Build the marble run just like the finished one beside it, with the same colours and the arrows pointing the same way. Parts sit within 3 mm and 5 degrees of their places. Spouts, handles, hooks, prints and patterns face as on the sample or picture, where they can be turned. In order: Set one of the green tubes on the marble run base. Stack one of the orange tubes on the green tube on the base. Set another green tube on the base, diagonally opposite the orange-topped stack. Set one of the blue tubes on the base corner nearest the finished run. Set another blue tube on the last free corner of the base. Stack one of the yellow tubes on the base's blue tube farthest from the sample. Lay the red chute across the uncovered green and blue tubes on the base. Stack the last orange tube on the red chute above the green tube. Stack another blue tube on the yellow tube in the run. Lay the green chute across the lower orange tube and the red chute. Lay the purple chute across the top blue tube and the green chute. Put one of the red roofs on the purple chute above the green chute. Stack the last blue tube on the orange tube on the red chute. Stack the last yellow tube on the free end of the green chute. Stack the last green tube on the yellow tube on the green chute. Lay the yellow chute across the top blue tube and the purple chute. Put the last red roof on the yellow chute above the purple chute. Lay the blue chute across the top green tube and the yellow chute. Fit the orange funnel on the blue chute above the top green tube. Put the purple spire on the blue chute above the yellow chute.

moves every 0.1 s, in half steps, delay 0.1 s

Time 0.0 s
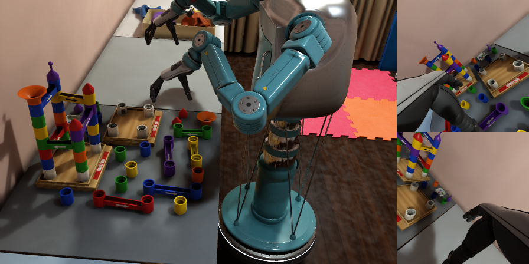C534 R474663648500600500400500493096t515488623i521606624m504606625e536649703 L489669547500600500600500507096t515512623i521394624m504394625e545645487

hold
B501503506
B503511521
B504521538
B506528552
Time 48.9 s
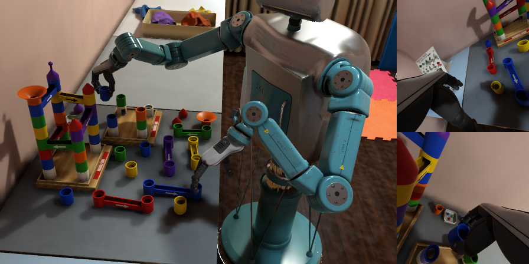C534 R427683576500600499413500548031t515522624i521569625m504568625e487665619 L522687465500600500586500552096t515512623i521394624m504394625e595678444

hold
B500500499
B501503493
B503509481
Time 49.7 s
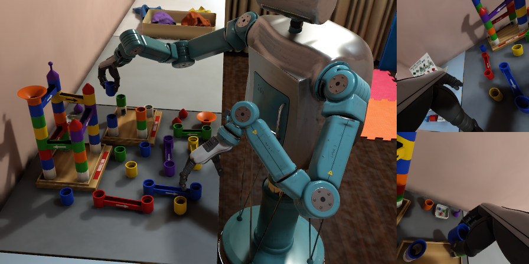C534 R431683588500600499419500558031t515522624i521569625m504568625e494665623 L513687467500600500591500542096t515512623i521394624m504394625e586678439

B512531431
B513533427
R500500500501500498500 B513533426
B512532428
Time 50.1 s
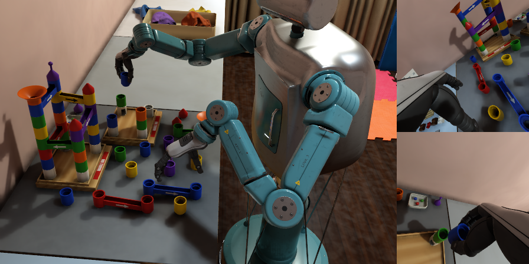C534 R443683609500600499433500574031t515522624i521569625m504568625e512665629 L497687473500600500598500521096t515512623i521394624m504394625e563677430

B511530433
B510527440
B509523449
B507518459
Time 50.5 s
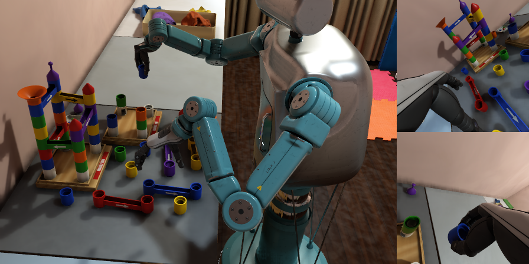C534 R457683625500600499449500586031t515522624i521569625m504568625e529665631 L484687481500600500600500502096t515512623i521394624m504394625e539677426

B504513471
B502507485
hold
hold
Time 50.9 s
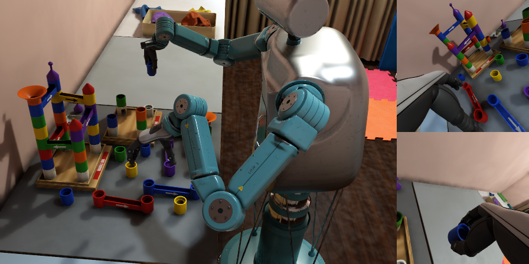C534 R464683630500600500456500590031t515522624i521569625m504568625e538665631 L479687485500600500600500494096t515512623i521394624m504394625e528677426

hold
hold
hold
R496512485
R496526469
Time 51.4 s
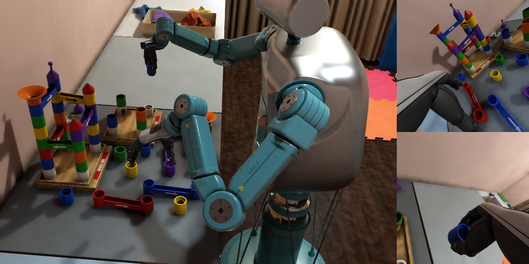C534 R463683630500600500455500589031t515522624i521569625m504568625e537665631 L479687485500600500600500494096t515512623i521394624m504394625e528678426

R493542452500498500500
R492548441
R494550431
R499546424
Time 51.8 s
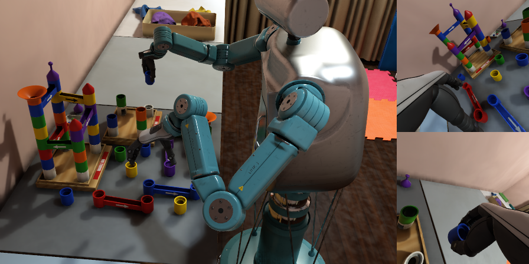C534 R462691621500600500455500589031t515522624i521569625m504568625e536669626 L479687485500600500600500494096t515512623i521394624m504394625e528678426

R500540433
R501536448499502502500
R501530468
R502524484500500500500
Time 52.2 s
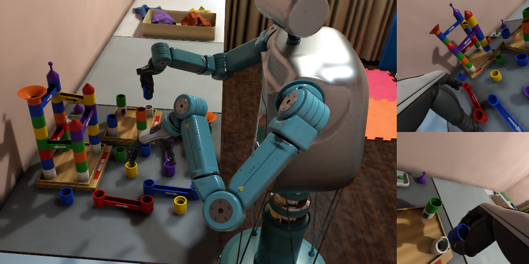C534 R462700608500600499455500589031t515522624i521569625m504568625e535675619 L479687485500600500600500494096t515512623i521394624m504394625e528677426

R500514493
hold
R500502500
hold
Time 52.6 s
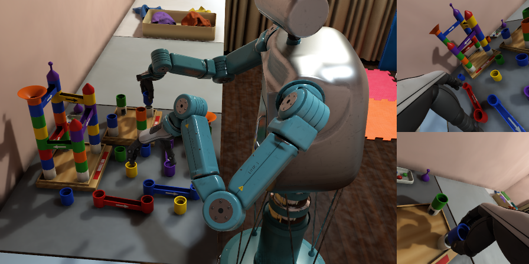C534 R462703605500600500455500589031t515522624i521569625m504568625e535676617 L479687485500600500600500494096t515512623i521394624m504394625e528678426

hold
hold
hold
R502504501
R502508501499500502500
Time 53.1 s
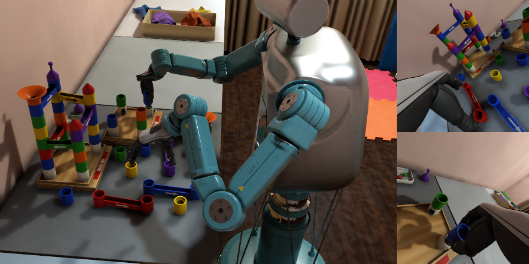C534 R462703605500600499455500589031t515522624i521569625m504568625e535676617 L479687485500600500600500494096t515512623i521394624m504394625e528678426

R502512501
R500514503
R500518503
R500518500
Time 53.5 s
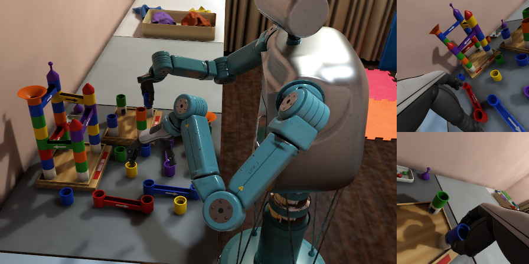C534 R462706606499600499455500589031t515522624i521569625m504568625e536677617 L479687485500600500600500494096t515512623i521394624m504394625e528678426

hold
hold
hold
R500508500t502524493i499484495m500493498e499498504
R500514500t503532489i499478492m500491496e502498504
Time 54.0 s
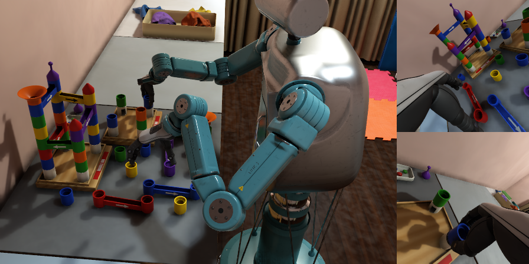C534 R462708606499600499455500589031t515522624i521569625m504568625e537678617 L479687485500600500600500494096t515512623i521394624m504394625e528677426

R503518500t503533489
R503522500t504534488i499477492m501490496
R503524500498500499500m501490497
R503524500
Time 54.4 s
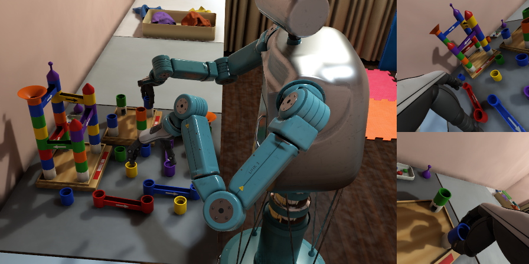C534 R462709606498600499455500589029t514523624i522568625m504567624e537678618 L479687485500600500600500494096t515512623i521394624m504394625e528677426

R503526500
hold
hold
R500512500t502518496i499488497m500495499
R500502500t500500501i500499500m500499500
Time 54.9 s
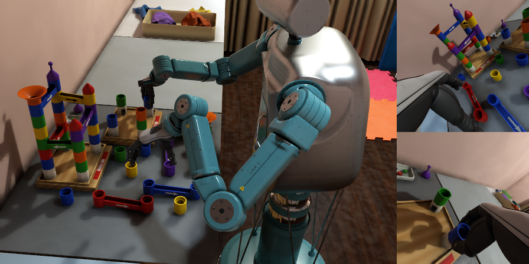C534 R462709606497600498455500590029t514523624i522568625m504567624e538678618 L480687484500600500600500494096t515512623i521394624m504394625e528677426

R500502500t500499500i500501500m500501500
R500502500t500499500i500502500m500502500
Rt500499499i500502500m500502500
Rt500498500i500502500m500503500
Rt501493499i500508500m500509500
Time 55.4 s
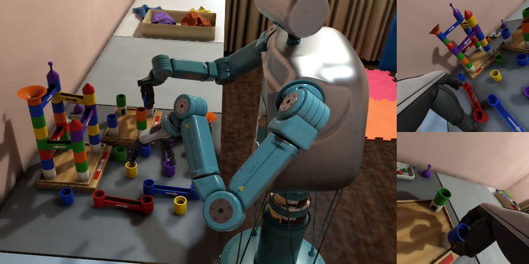C534 R462709606499600498455501589035t514520624i522571625m504569624e537678618 L479687485500600500600500494096t515512623i521394624m504394625e528677426

R500498500t501490500i499512500m500513501
R500480500t501492500 L500504490500506500500
R501458498t500496500 L499508482500514500500
R510448483500498500500e485484506 L499510474500522500500
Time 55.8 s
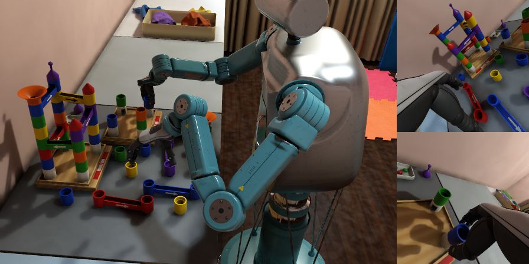C534 R462708606499600498455501589054t515511624i521581625m504581625e537678618 L479687484500600500600500493096t515512623i521394624m504394625e529677425

R516448465500494500500m500501500e480458527 L498510473500526500500
R528456449500488500500e475422554 L496510475500528500500
R543470432500480500500e475414554 L498508473500532500500
R558486416501474498500e476432532 L499508472500536500500
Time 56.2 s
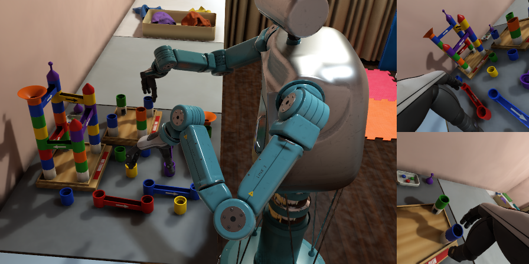C534 R465698601498600498452501588057t515511624i521583625m504582625e533669623 L479689479500600500597500478096t515512623i521394624m504394625e534675416

R561494406500468497500e477454508 L497508468500538500500
R556496405500464497500e475464494 L498508466500538500500
R552498404498462499500e468466486 L499506464500538500500
R548500406498460499500e462462477 L500504463500536500500
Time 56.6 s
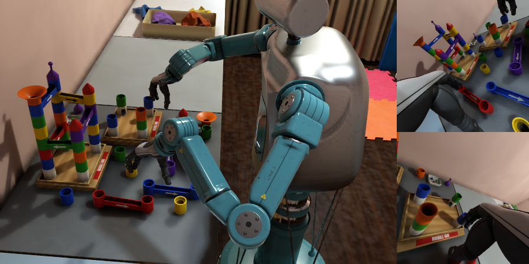C534 R478695581499600499433500574057t515510624i521583625m504583625e528657627 L478690472500600500586500450096t515512623i521394624m504394625e541670407

R546502409500460497500e459458472 L502502461500530500500
R540502410500460497500e456452465 L504500468500520500500
R536504412500462497500e458460456
R530506413500462500500e464480448 L501500496
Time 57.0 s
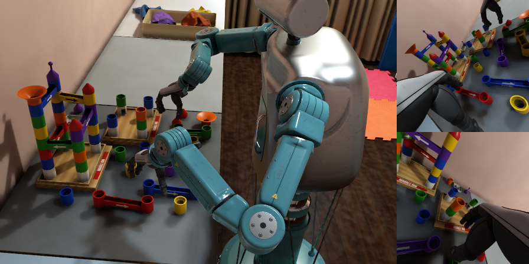C534 R487695561500600499415500552057t515510624i521583625m504583625e519649621 L479691465500600500574500432096t515512623i521394624m504394625e545664401

R526508409500462500500e470498443 L500500500501500498500
R518508406498460499500e474504441
R513510402498460499500e477506438
R507514400500462500500e478506433
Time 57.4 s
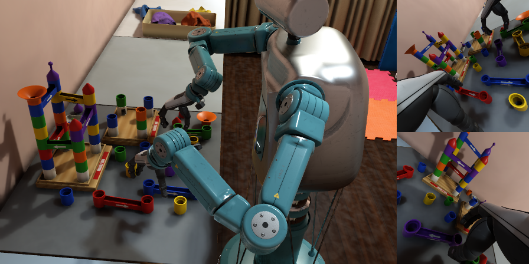C534 R493697542500600500403500526057t515510624i521583625m504583625e512646609 L479691464500600500573500432096t515512623i521394624m504394625e546664400

R501514398500462500500e481504428
R501516396500462500500e486504429
R502516394500462500500e490504427
R504516391499462502500e494504425
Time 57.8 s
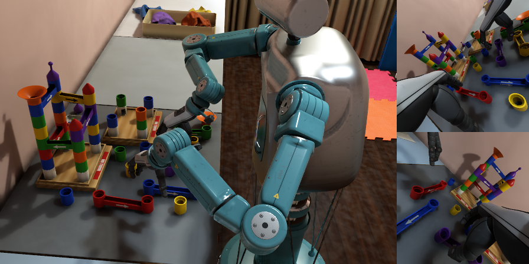C534 R494700520500600500400501498057t515510624i521583625m504583625e508647593 L479691464500600500573500432096t515512623i521394624m504394625e546664400

R510516390499464502500e498506423
R514518391497466500500e505518424
R518520393498468499500e518542426
R517520400500472500500e530560430
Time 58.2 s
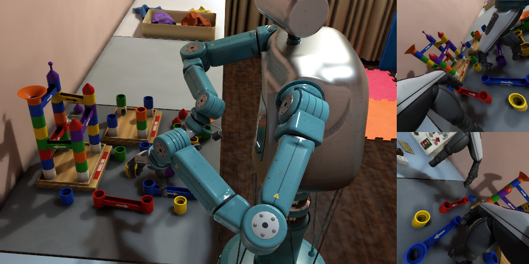C534 R495703500500600501403500475057t515510624i521583625m504583625e508649577 L479691464500600500573500432096t515512623i521394624m504394625e546664400

R518522416499478502500e537562440
R514524438497486500500e534554455
R509524462497492500500e526540472
R503520480e518526483
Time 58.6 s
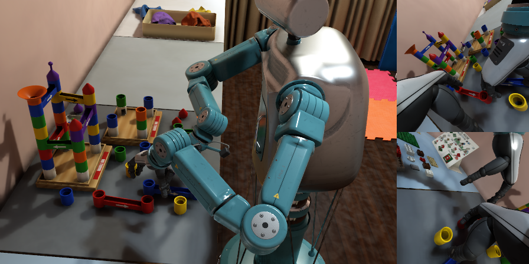C534 R499708479500600501410500457057t515510624i521583625m504583625e514661563 L479691464500600500573500432096t515512623i521394624m504394625e546664400

R502512491
R501506498
hold
hold
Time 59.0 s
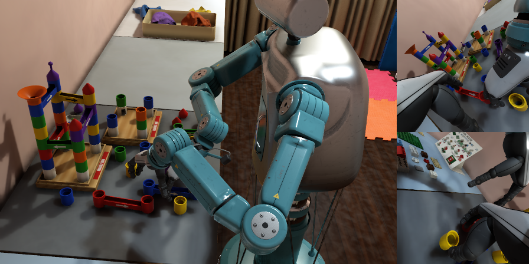C534 R500711476500600500411500455057t515510624i521583625m504583625e517664561 L479691464500600500573500432096t515512623i521394624m504394625e546664400

hold
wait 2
R500516500t500505500i500495500m500495500
R503534500t500506500e516524499
R503542500i500495500m500495500e524538501
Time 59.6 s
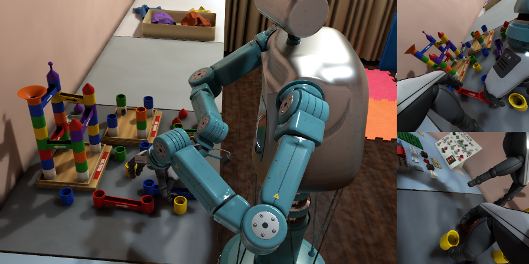C534 R500711477500600500411500455057t515510624i521583625m504583625e517665561 L479691464500600500573500432096t515512623i521394624m504394625e546664400

R502542501t500505500i500495500m500495500
R502534501i500495500m500495500
R499524502t500504500i500495500m500495500
R500514500t500503500i500495500m500495500
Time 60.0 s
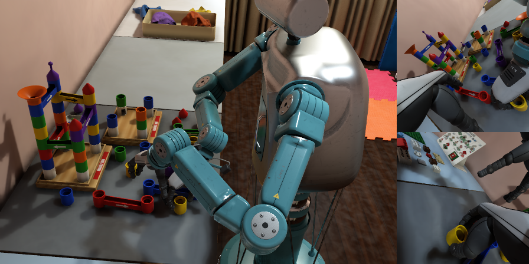C534 R500720477500600500411500455042t515518624i521575625m504575625e521671562 L479691464500600500573500432096t515512623i521394624m504394625e546664400

Rt500504500i500495500m500495500e510512497
R500502500i500495500m500495500
Rt500500501i500495500m500495500
Rt500502500i500498500m500499500
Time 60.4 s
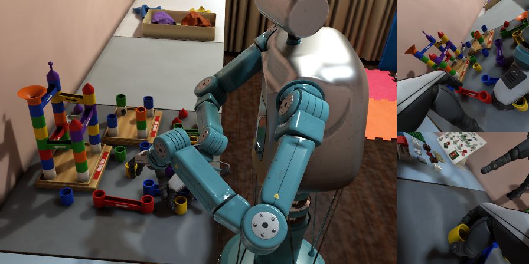C534 R500722477500600500411500455034t515520624i521570626m504569626e522672562 L479691464500600500573500432096t515512623i521394624m504394625e546664400

R500502500501500498500t501509499i500496499m500498499
Rt501516497i500493498m500497499
R500500500t501517496i500491497m500496498
R500488500t501518496i499489497m500494498
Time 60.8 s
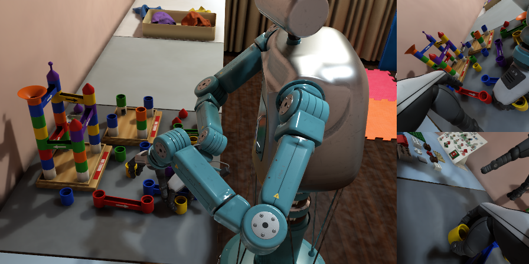C534 R500722477500600500411501455032t515521624i521568625m504568626e522672561 L479691464500600500573500432096t515512623i521394624m504394625e546664400

R500468500m500493498
R497448510
R494436531
R490440557
